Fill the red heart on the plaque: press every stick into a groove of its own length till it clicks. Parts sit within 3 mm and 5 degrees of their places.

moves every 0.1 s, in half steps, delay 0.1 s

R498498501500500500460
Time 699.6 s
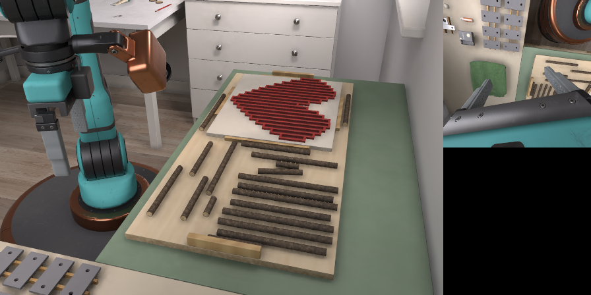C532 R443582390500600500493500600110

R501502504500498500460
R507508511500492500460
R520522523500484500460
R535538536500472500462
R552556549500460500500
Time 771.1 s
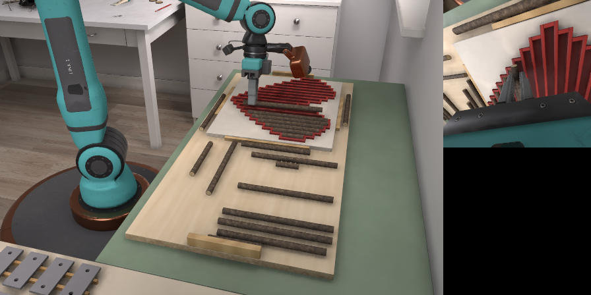C532 R518635536495598481528520594012

hold
hold
hold
R500500500
hold
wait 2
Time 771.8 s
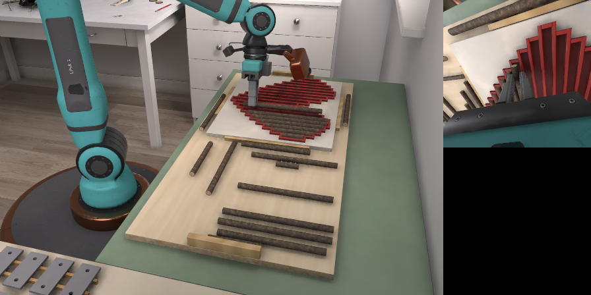C532 R519636536495598481528520594012

R498504499
R498512499
R498516499
R498514501
hold
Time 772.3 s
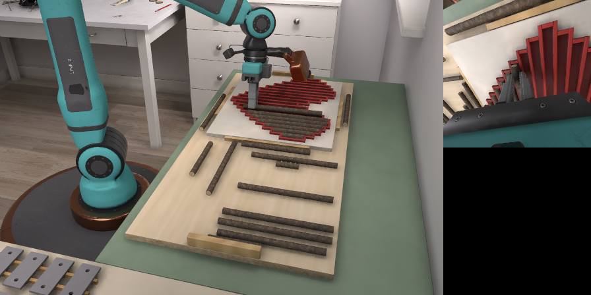C532 R518638536495598481528520594012

R498502501500500500510
R498500501500500500506
hold
hold
R498498499
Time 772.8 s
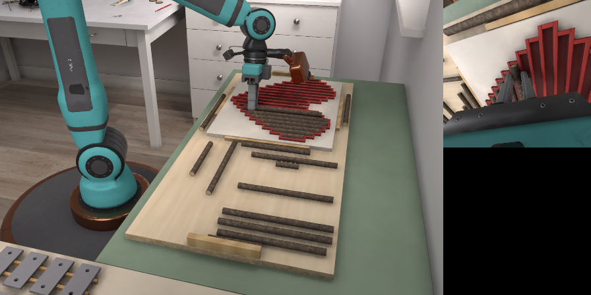C532 R518639536495598481527520594018

R498486499
R500474500
R507470498
R518472495
R536484490
R555492485500500500482
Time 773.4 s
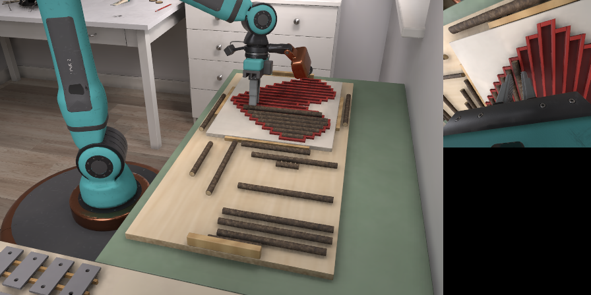C532 R521635536495598481527520594018

R575496481
R586500478
R582500478
R568500481
R546498487
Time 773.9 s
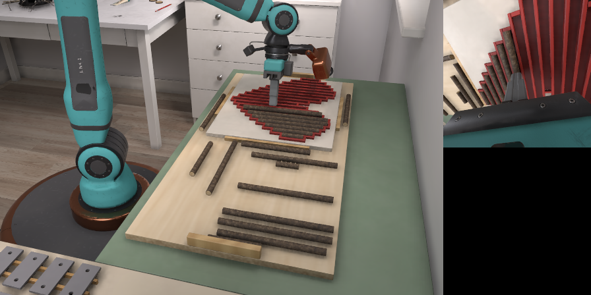C532 R535635532494598481527520594000

R526500491
R510506495
R503512497
R499522496
R497528495
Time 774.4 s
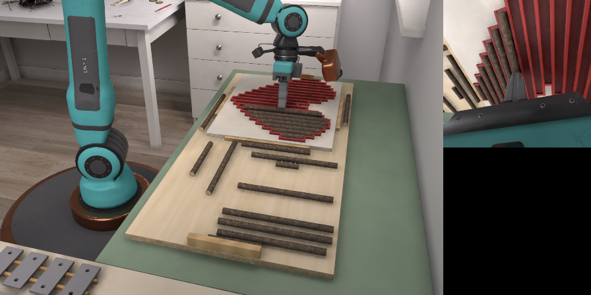C532 R539636531495598481527520594000

R497526495
R495526494
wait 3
R495514494
R495506494
R496492493
R496480486500500500522
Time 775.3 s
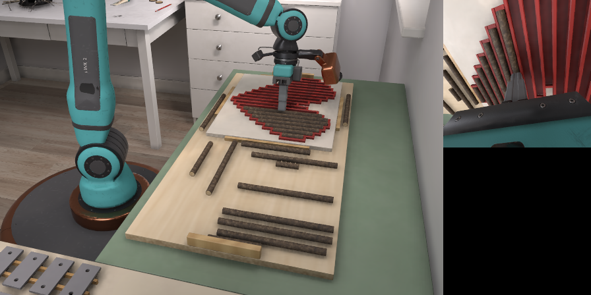C532 R539638530495598481527520594000

R492468471
R491460453502500499500
R487466423
R485478395504500499500
R482488371507500498500
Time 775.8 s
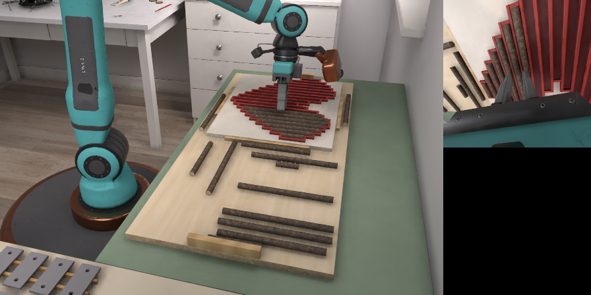C532 R538633524495598482528519594022

R480492358507500498500
R478496351507500498500
R478496349507500498500
R479498348507500498500
R479498348505500497500
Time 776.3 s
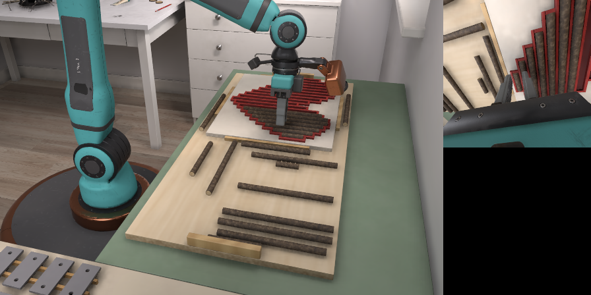C532 R534632498496599487528514595022

R479498348505500497500
R479498348505500497500
R477498347507500498500
R477498347507500498500
R477496347507500498500
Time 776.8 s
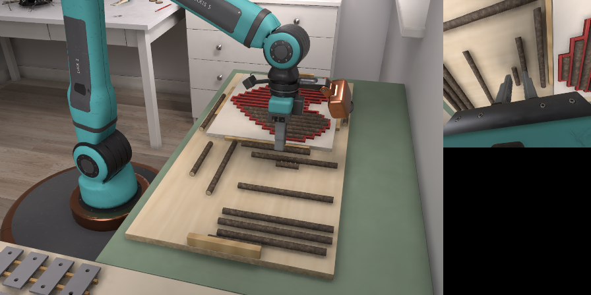C532 R530632466498600493528508596022

R479498348505500497500
R479498348505500497500
R478502349505500497500
R480508358504500499500
R481514373504500499500
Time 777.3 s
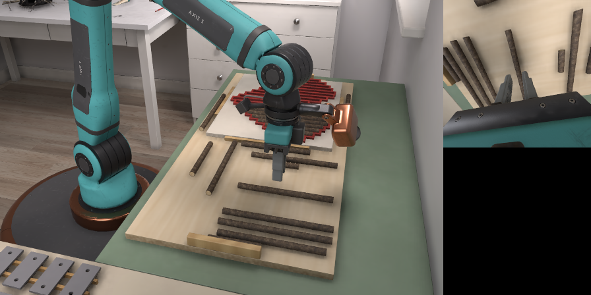C532 R526632437500600497528503596022

R486518400504500499500
R488520428
R492518456
R496516478
hold
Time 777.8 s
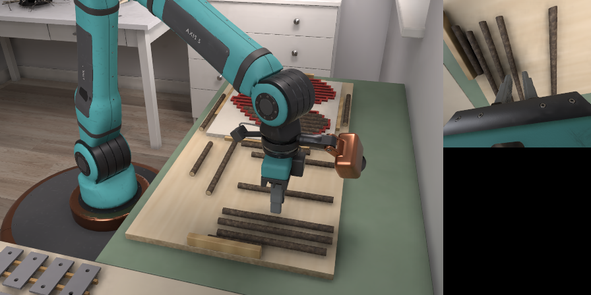C532 R524636421500600500528500596022

R499506498
hold
hold
hold
hold
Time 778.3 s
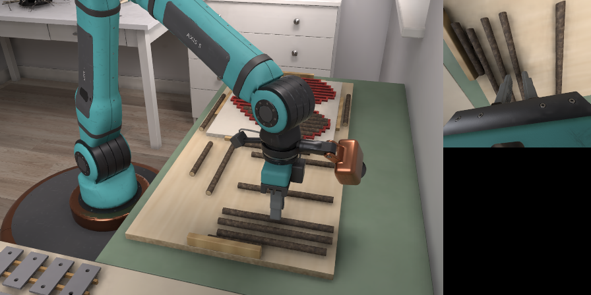C532 R524638419500600500528500596022

R497506503
R496514505
R496522505
R497524503
R497520503
R499514502
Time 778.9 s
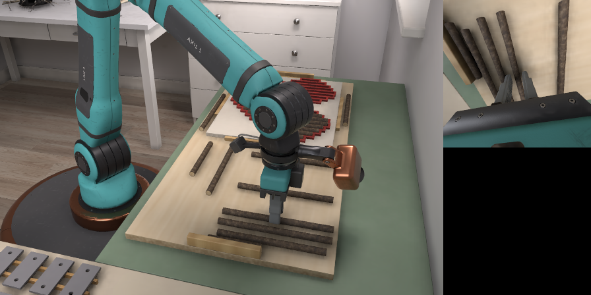C532 R523642420500600500528500596022

hold
R499502502
hold
R498498501500500500478
hold
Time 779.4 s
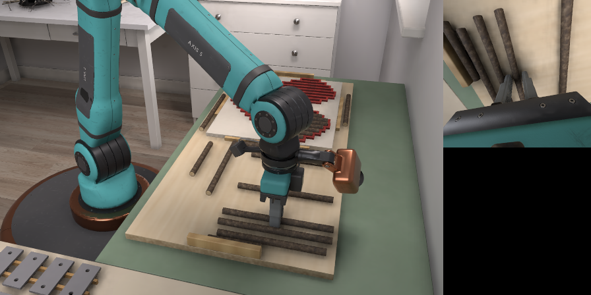C532 R524643420500600500528500596013

hold
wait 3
R498488501
R499478504
R498460512
R501448525498500499500
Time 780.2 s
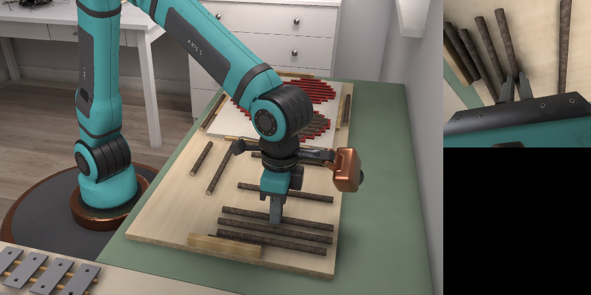C532 R524641420500600500528500596012

R504442549
R507444575496500501500
R510456605
R512470629493500502500
R511484645493500502500
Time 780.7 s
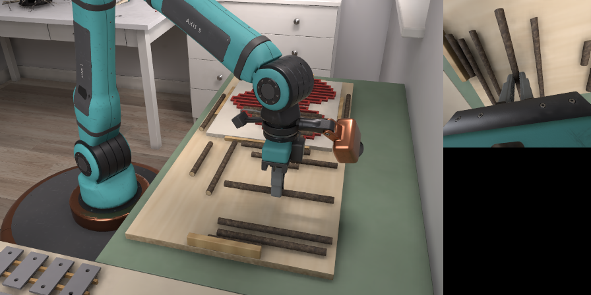C532 R525632434499600497528503596012

R513492652493500502500
R513494654494500500500
R514496655494500500500
R514498655494500500500
R513498654495500503500
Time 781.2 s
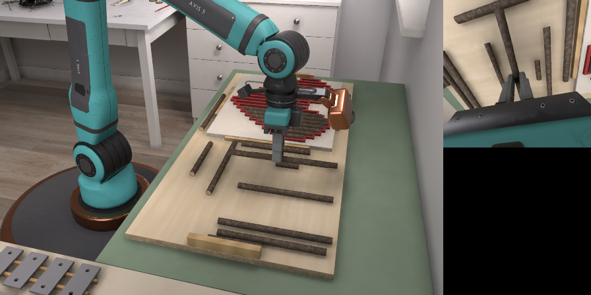C532 R528631463498600492528508596012

R513498654495500503500
R513496654495500503500
R514496655494500500500
R514498656494500500500
R514498656494500500500
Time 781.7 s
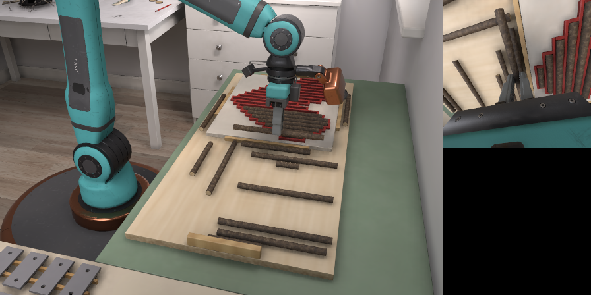C532 R531631492497599487528513595012

R514498655495500503500
R514500655495500503500
R513502652495500503500
R513508644495500503500
R511514631496500501500
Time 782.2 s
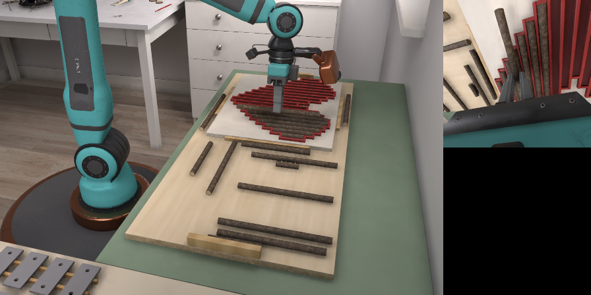C532 R534631521495598483528518594012

R509518603
R506520577498500501500
R503518545
R501516523
R500510508
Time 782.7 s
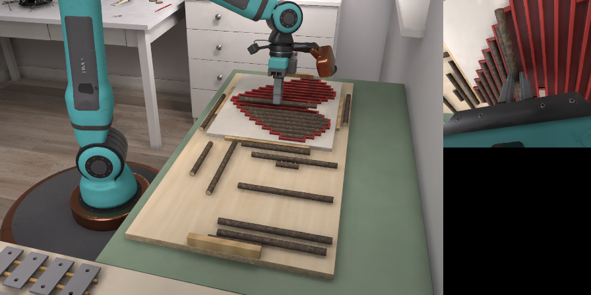C532 R536635536494598481527520594012

hold
hold
R500500500
hold
hold
hold
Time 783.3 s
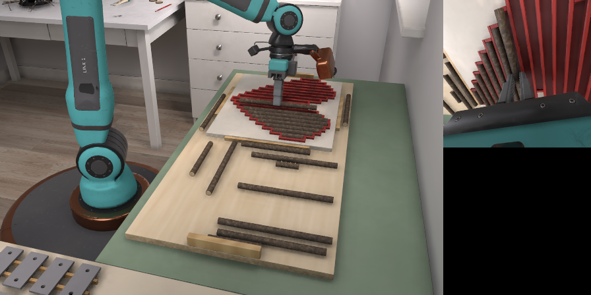C532 R536636536494598481527520594012

R498504499
R498512499
R498514499
R498514499
hold
R498504501501500498510
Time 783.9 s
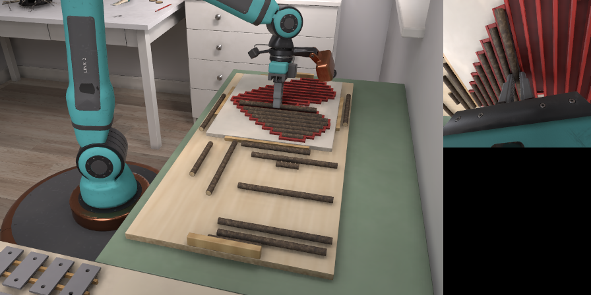C532 R536639536494598481527520594012

R498502501500500500506
R498498501
R499486502
R501474504
R501470504
